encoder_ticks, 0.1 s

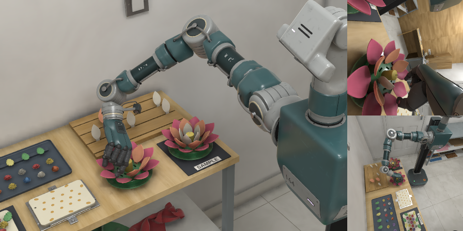R joints -4 100 -30 81 -17 68 20, 405 -467 58, 53 19 -83, -26 96 5, 32, tips 15 14 124, 15 79 125, 7 44 73, -10 41 64, -21 39 59. Torso joints 662. Base. Camera 659 681 1035, -30 -76 -57, -91 40 -5
2007,3180,1701,2970,1860,2821,2280,32,15,14,124,15,79,125,7,44,73,-10,41,64,-21,39,59,662,0,0,2048

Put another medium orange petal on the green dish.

2009,3185,1695,2974,1865,2819,2278,32,15,14,124,15,80,125,7,44,74,-10,41,65,-21,39,59,662,0,0,2048
